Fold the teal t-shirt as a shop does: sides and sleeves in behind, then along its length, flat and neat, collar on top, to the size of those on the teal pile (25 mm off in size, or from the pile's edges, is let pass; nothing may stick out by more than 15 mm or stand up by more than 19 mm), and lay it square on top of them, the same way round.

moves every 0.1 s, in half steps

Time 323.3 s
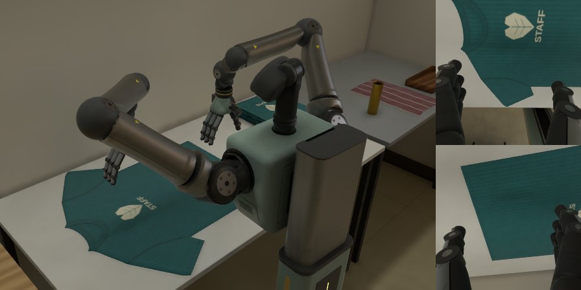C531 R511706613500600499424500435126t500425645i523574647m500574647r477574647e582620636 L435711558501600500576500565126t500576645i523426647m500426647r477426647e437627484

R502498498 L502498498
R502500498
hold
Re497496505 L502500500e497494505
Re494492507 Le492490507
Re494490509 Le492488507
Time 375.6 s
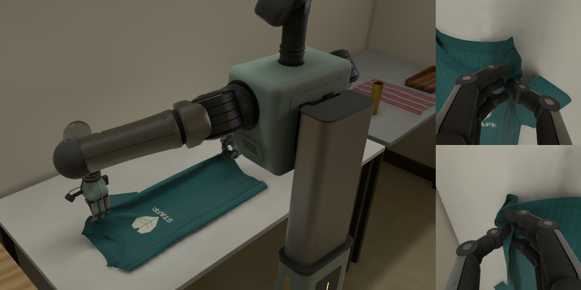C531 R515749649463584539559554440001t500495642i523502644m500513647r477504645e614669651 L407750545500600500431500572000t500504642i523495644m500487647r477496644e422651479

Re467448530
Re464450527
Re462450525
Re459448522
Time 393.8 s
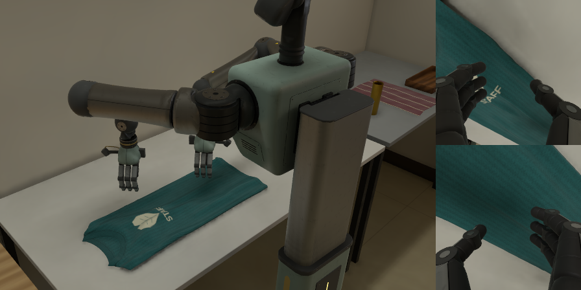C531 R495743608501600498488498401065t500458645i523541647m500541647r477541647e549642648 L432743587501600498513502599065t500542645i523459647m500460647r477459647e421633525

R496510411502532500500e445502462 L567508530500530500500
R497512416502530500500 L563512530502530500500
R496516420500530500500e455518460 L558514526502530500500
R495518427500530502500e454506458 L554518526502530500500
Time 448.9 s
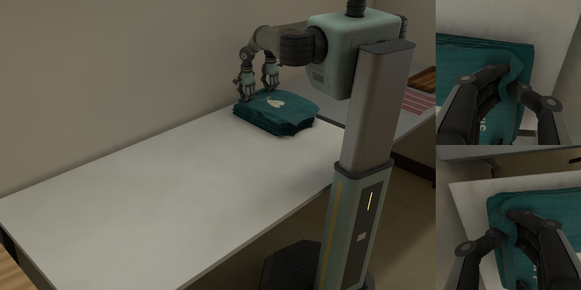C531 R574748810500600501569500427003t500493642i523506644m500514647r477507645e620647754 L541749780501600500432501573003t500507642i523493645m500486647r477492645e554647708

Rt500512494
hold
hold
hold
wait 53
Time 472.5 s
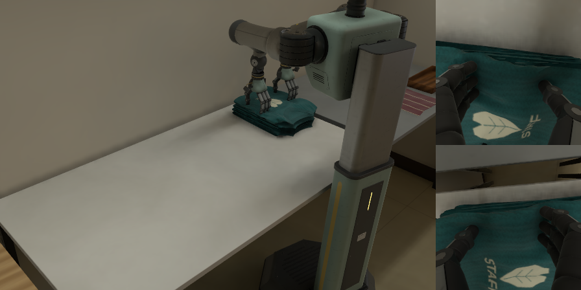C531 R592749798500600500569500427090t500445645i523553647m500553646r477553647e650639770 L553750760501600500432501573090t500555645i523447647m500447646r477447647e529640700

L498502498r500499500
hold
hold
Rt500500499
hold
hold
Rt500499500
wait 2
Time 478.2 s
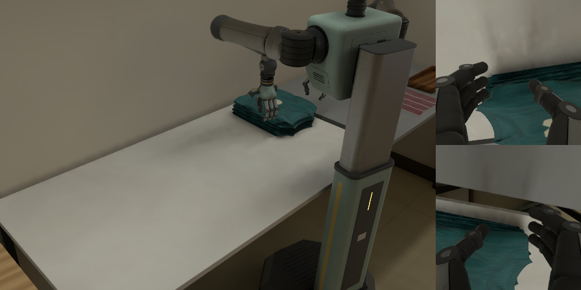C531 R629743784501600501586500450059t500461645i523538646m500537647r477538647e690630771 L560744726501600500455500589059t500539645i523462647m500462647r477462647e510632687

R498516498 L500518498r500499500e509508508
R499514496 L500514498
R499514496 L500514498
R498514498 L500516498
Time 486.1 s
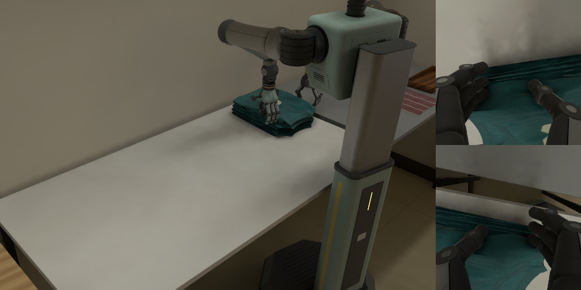C531 R621752780501600500586500450059t500460645i523538646m500537647r477537647e680635773 L563752734500600500455500589060t500540644i523462647m500462647r477462647e518638693

R507500506r500499500 L492498490t500500501
R511500508t500500499 L488498487
R512498509r500501499 L486498487
R512496509r500502499 L486496487
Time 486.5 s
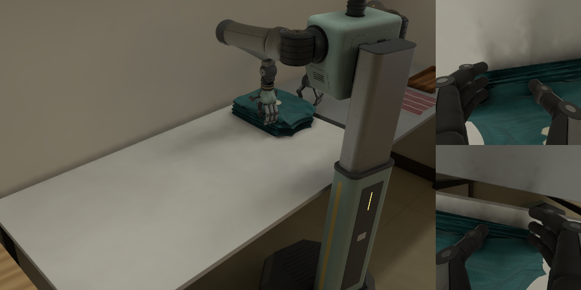C531 R623752782501600500586500450059t500461645i523538646m500537647r477536647e681635773 L561751732500600500455500589060t500540645i523462647m500462647r477462647e515638691

R512496509r500502500 L488496487
R511496508 L488498487
R511496508 L488498487
R501496513 L484498497
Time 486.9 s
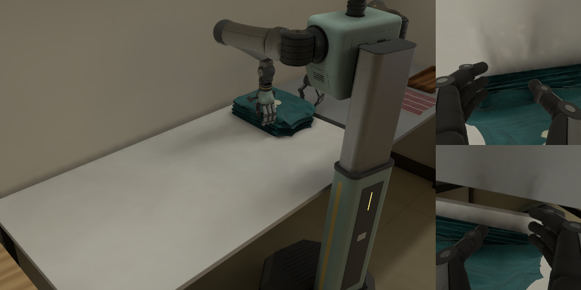C531 R625751785500600501586500450059t500460645i523538646m500537647r477538647e684634772 L559751730500600500455500589060t500540645i523462647m500462647r477462647e513637689

R488494518 L480496510
R479494520 L478496518
R479494520 L479496520
R482494519 L480496518
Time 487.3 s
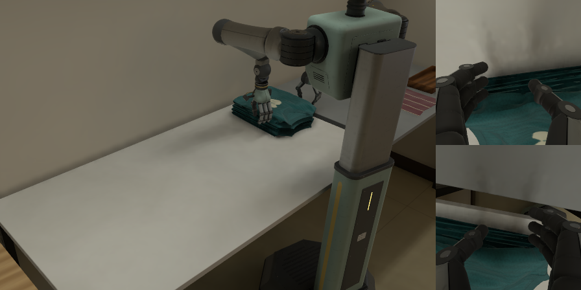C531 R622751789501600501586500449059t500460645i523538646m500537647r477538647e680634773 L554751733500600500455500589060t500540645i523462647m500462647r477462647e513636688

R482494519 L480496516
R487494512 L486496509
hold
hold
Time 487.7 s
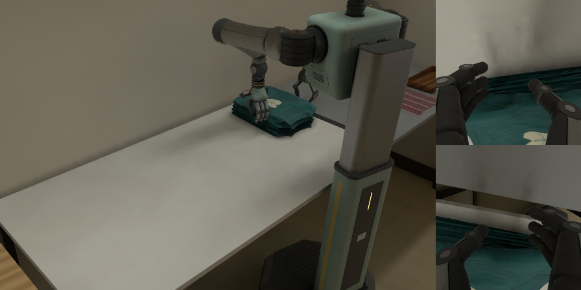C531 R619750792501600500586500450059t500460645i523538646m500537647r477538647e677634773 L551750736501600500455500589060t500540645i523462647m500462647r477462647e512636688

hold
hold
R500484498500502500500t500497500i500503500m500503500r500503500 L498486498500498500500t500503500i500497500m500497500r500498500e502486502
R500470498t500495500i500505500m500506500r500505500 L499474496t500505500i500495500m500495500r500495500
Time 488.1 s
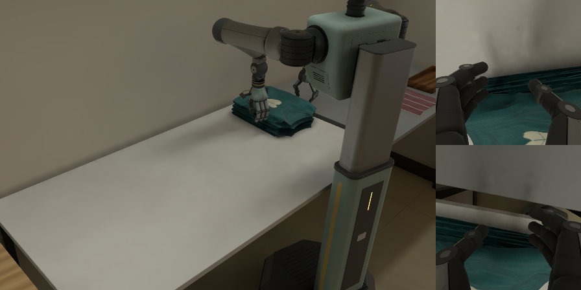C531 R619749792501600501586500449060t500460645i523538646m500538647r477538647e677634773 L551749736500600500454500589060t500540645i523462647m500462647r477462647e512635689

R502464498500504500500i500505500m500505500 L499468496500496500500
R502464498t500499500i500501500m500501500r500501500 L499466496t500501500i500499500m500499500r500499500
R497464495500504500500t500497500i500503500m500502500r500502500 L500466500500496500500t500503500i500497500m500497500r500497500
R489464494500504500500t500494500i500506500m500506500r500505500 L503466507500496500500t500506500i500494500m500494500r500495500
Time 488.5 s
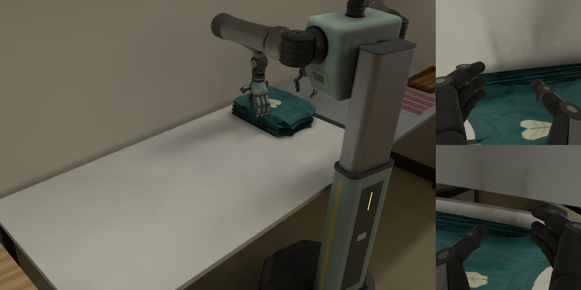C531 R619741792500600501585500447067t500457645i523542646m500542647r477542647e680630773 L551742736500600500452500588067t500543645i523458647m500458647r477458647e511630688

R487464493500504500500r500506500e488480500 L504466509500496500500r500494500
R485468493500504500500t500499500i500501500m500501500r500501500 L506468511500496500500t500502500i500499500m500499500r500499500
R478480489500508500500t500498500i500502500m500502500r500502500 L515480515500492500500t500503500i500498500m500498500r500498500
R468494485500512500500t500495500i500504500m500504500r500505500 L524494521500488500500t500505500i500495500m500495500r500495500
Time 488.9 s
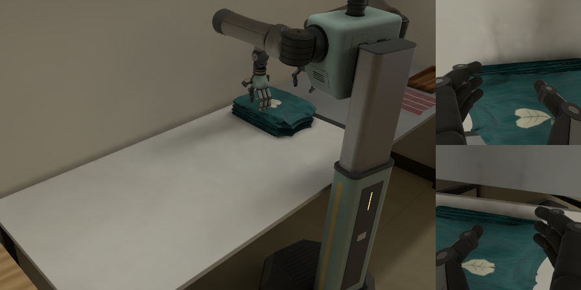C531 R616735791500600501583500444076t500453645i523546646m500546647r477546647e678627773 L552736739500600500449500586076t500548645i523454647m500454647r477454647e513627689

R462500484500514500500t500493500i500507500m500507500r500507500 L527500526500486500500t500507500i500493500m500493500r500493500
R461500484500516500500 L527502526500484500500
R462500484500516500500 L528500524500484500500
R463500482502514500500 L528498524500486500500
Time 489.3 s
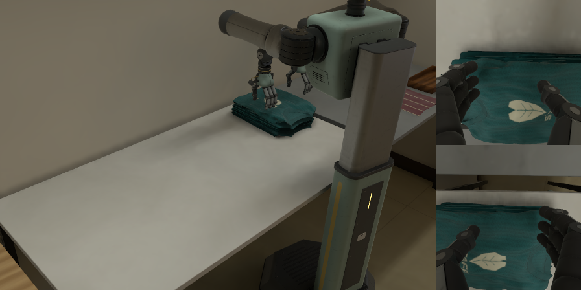C531 R607736788500600500575500434088t500447645i523552647m500552647r477552647e671628773 L559736746501600500439501579088t500554646i523448647m500448647r477448647e519629694

R463500482502514500500 L528500524500486500500
R465500482500514500500 L528500524500486500500
R478500489 L516500513
R493498494500502500500 L504498503
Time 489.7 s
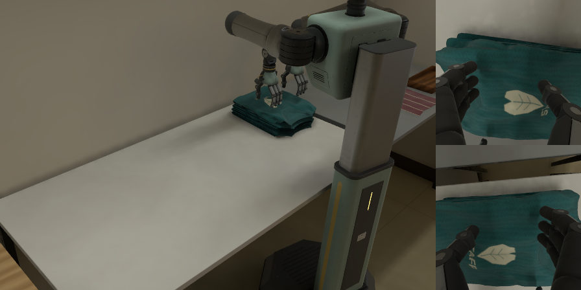C531 R600736785500600500569500428089t500446645i523553647m500553647r477552647e665630773 L564737751500600499432501573089t500554646i523447647m500447647r477447647e525631698

R499498496
hold
hold
hold
R500498498 Lt500495501i500502501m500502501r500502501
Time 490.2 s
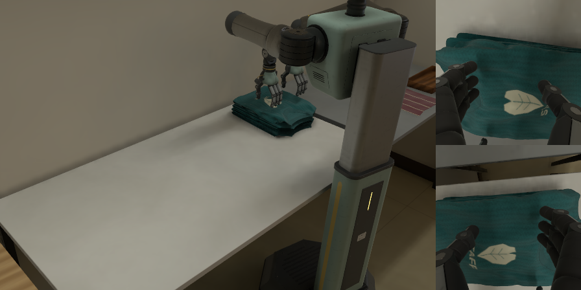C531 R600736785500600500569500428089t500446645i523553647m500553647r477552647e665630773 L564737751500600500432501573089t500554646i523447647m500447647r477447647e525631698

Lt500475506i500510505m500510505r500510505
Lt500450505i500528509m500524508r500528509
Lt500429495i500538508m500538508r500539508
Lt500423480i500534504m500535505r500538503
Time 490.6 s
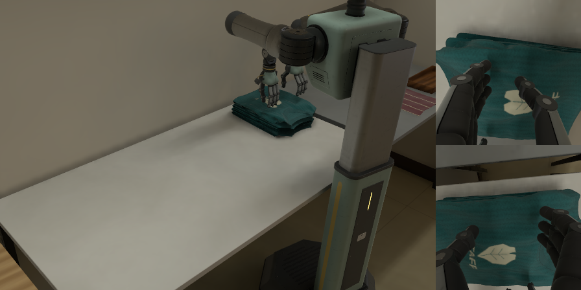C531 R600736785500600500569500428089t500446645i523553647m500553647r477552647e665630773 L564737751500600500432501573019t500508651i523472656m500470656r477472656e525631698

Lt500444480i500520501r500523500
Lt500464480i500507500m500512499r500510499
Lt500476484i500507499m500513499r500504500
Lt500481486m500513499
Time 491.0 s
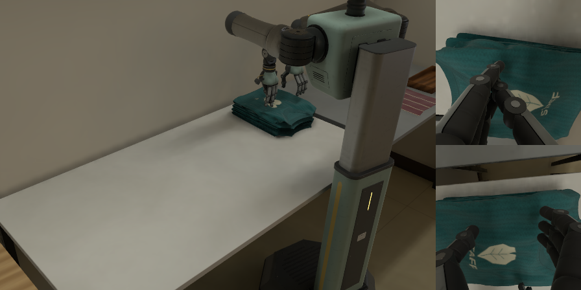C531 R600736785500600500569500428089t500446645i523553647m500553647r477552647e665630773 L564737751500600500432501573000t500479643i523487656m500467658r477489656e525631698

Rt500504502i500498501m500498501r500498501 Lt500483487m500517499
Rt500524507i500488506m500490505r500490505 Lt500484486m500514500
Rt500550506i500472508m500473509r500476508 Lt500484486
Rt500571495i500464508m500462508r500462508 Lt500482484
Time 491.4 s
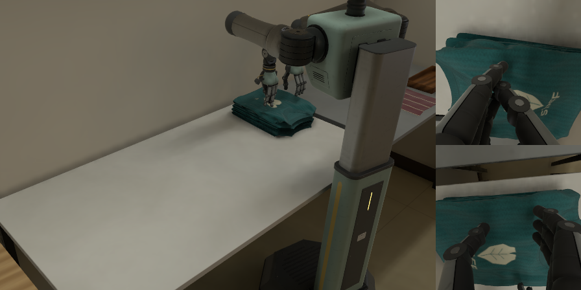C531 R600736785500600500569500428066t500462650i523544651m500546651r477546651e665630773 L564737751500600500432501573000t500481644i523490655m500468658r477490656e525631698

Rt500575481i500469504m500466504r500466505 Lt500483484
Rt500558477i500480501m500479501 Lt500482483m500511500
Rt500536481i500490500m500493500r500488499 Lt500483483
Rt500521487i500495500r500492499 Lt500483483m500510500
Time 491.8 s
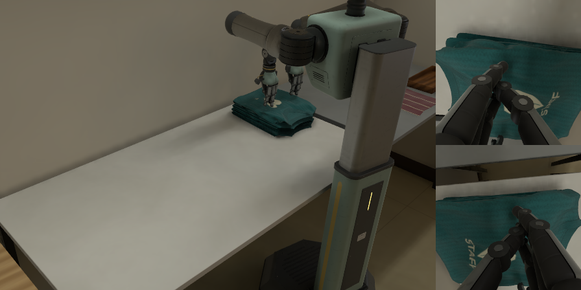C531 R600736785500600500569500428000t500520643i523515656m500531658r477513656e665630773 L564737751500600500432501573000t500480641i523490655m500467658r477490656e525631698

Rt500516489i500494500m500487500 Lt500484483m500509500
R498496500504500503500t500512490m500487500 L498498498504500501500t500485484
R497492504507500508500 L494494501509500506500t500486486
R495490505512502513500t500512490m500487500r500500499 L491490502514500509500m500508500
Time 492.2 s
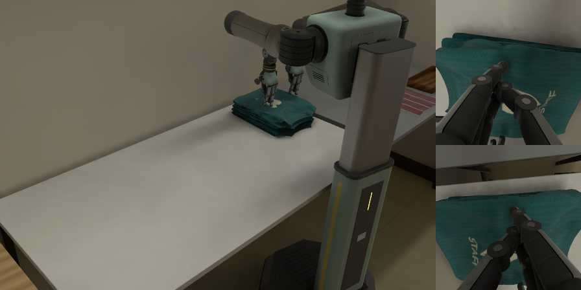C531 R599735786496600504569505428000t500519644i523510656m500532658r477509656e667630773 L563736752498600504432496573000t500480640i523490655m500467658r477490656e524630698

R495488505513502515500t500514487m500481499r500501500 L491488502516500512500
R494488507515500515500i500501500r500501500 L489490502518500512500t500487488
R492490509517500516500i500501500m500483499 L489490504521500515500m500507500
R492492511519500518500t500519483r500499500e531500500 L487490505521502515500
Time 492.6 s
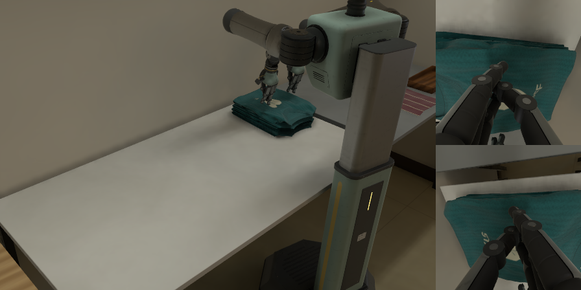C531 R598733789485598516567522429000t500518643i523510656m500530658r477510656e675629773 L561734753487597518434478572000t500480640i523490655m500467658r477490656e522628697

R492490511520500521500t500515486i500500499m500485499 L485490505523502515500t500488489e502490502
R489490512520502523500t500517484i500499500 L485492505525502517500
R489490512522502523500t500517483 L486492507525502517500
R491492512522500523500t500517483m500486499 L484492509525500517500m500507499
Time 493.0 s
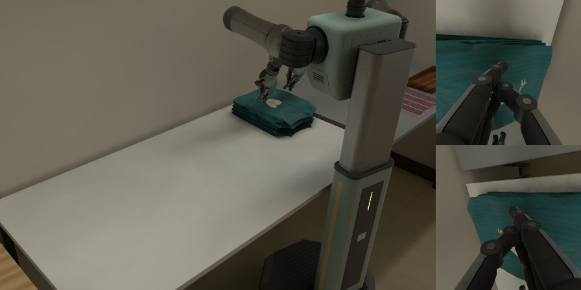C531 R595731792469590531560544433000t500518642i523510656m500530658r477509656e684631772 L557732756476590536439457567000t500480640i523490655m500467658r477490656e523626697

R489494512522500523500t500514485m500487499 L482494507527500520500t500488490m500507499
R489494512524500523500t500514485i500501500 L482494507527502520500t500487489m500508499
R487494514523500525500t500514485i500500499m500492500 L482496507527502520500t500487490m500509498
R489494514523502525500m500492500 L482496507528502520500m500509498
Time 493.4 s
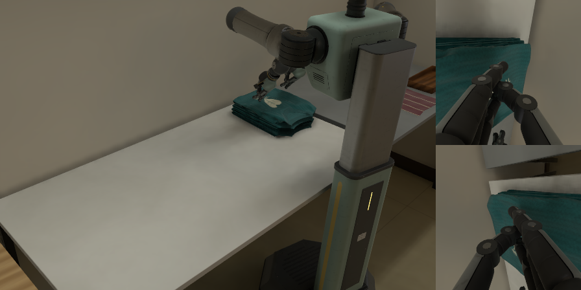C531 R592730796454576545550564442000t500515642i523509655m500528658r477509656e693636771 L553731758463576553448436557000t500480640i523490655m500468658r477490656e526627699

R489494514523502525500t500520481 L482496508529500518500m500507498
R489496514524500523500t500517485i500501500m500493500e514526493 L482498508527500518500m500510498
R487498512524500523500m500495500 L482498508527500520500t500489490
R487498512522500523500t500514488m500487499 L482498508527502518500t500493493m500514498
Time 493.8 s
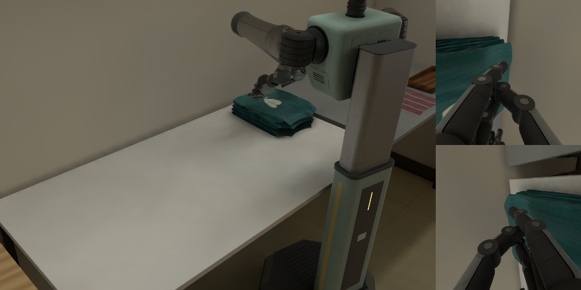C531 R590729800444561556539579453000t500518639i523509655m500532658r477509656e697641769 L550730761455560566458421544000t500476637i523490655m500468656r477490656e531632701

R489498514520500523500t500514488e502550490 L484500507525502517500t500491492m500510499e528536512
R487498512520500523500t500513488e498554489 L484500507523500517500t500493493m500510500e523548507
R490500510520500523500e489552492 L486500507523500515500t500492492e511556498
R488498510520500521500t500513489m500491499e486554491 L487500505521500515500t500494493e505560495
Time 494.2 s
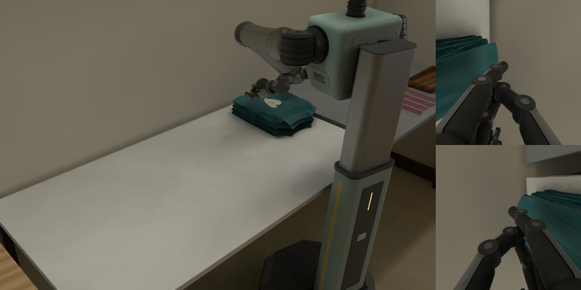C531 R588729804435541565523591466000t500519639i523509655m500531658r477509656e697651767 L546730764449540576470409527000t500476637i523490655m500467656r477490656e534642702

R490498510519502518500m500488499e486552489 L489502504520502512500t500493493m500512499e490562481
R492500509515502515500t500511490m500489499 L489502504518502512500t500491492m500510500e477556475
R492500507514500513500t500512490m500487499 L487500501516500512500m500510500e486540481
R493508503510500510500t500511491 L492506500512500509500t500493493m500509500e503518496
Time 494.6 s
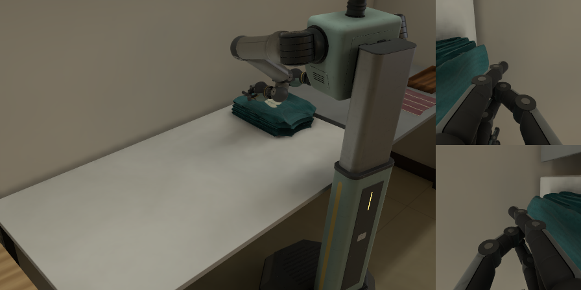C531 R586730806432526569513596476000t500520638i523509655m500530658r477509656e693660765 L543731765446526580479404517000t500477637i523490655m500467657r477490656e531655698

R498518500t500512490m500488498 L500518498t500491492e514500509
R500520498t500510492 L505520497t500493493e518494514
Rt500512490m500488498 Lt500492493e512492513
Rt500511491m500486498 Lt500491492
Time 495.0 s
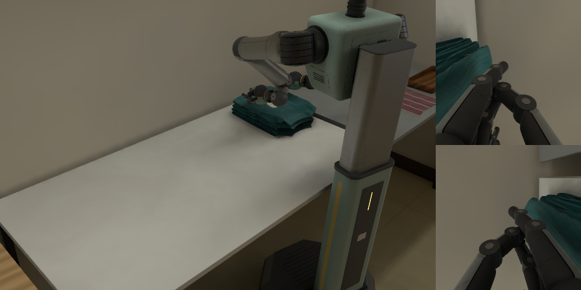C531 R586733806432525569512597477000t500522638i523509655m500530657r477509656e691664764 L543734766446524581480403515000t500477637i523490655m500467657r477490656e533656698

Rt500510492m500485498 Lt500489490m500510499
Rt500511491m500487499 Lt500492494
Rt500510490m500484498 Lt500491492
R500500498t500508492m500488500 L501500496t500493494m500511498
R500512498t500510491m500484499 L501512496t500492493m500510499
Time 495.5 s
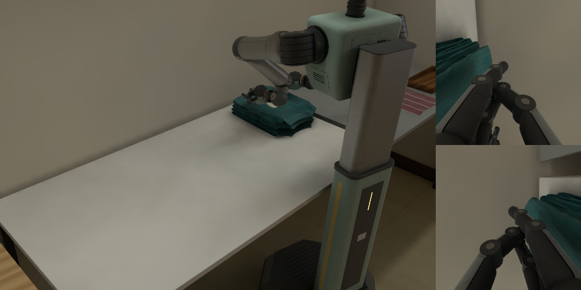C531 R586733806432525569512597477000t500522638i523509655m500530657r477509656e691664764 L543734766447524581480403515000t500476637i523490655m500468656r477490656e533656698

R499522496t500510490m500487500 L501522496t500493494e514496509
R497520495t500509491 L502520498t500492493m500510499e512494509
R497512495t500510491m500487499 L500514498t500492493e512496509
R499510496t500509492 L502510498t500494494m500510500
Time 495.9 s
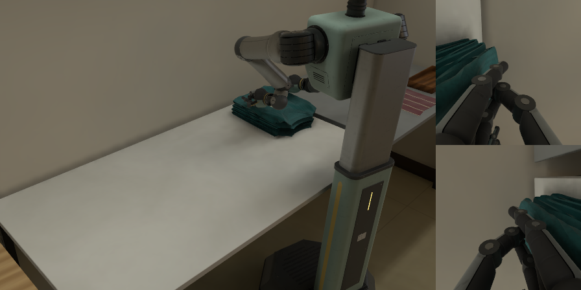C531 R585737806432525569512597477000t500521638i523509655m500531658r477509656e689667763 L543738766446524581480403515000t500476637i523490655m500468656r477490656e535656699

R499510496t500511490 L503510496t500493493m500510500
R497510495t500511492m500486498 L503510496t500490493m500512500
R497510495t500514491m500484498 L502510498t500491494m500513500
R497510495t500514492 L502510498t500490494m500516499
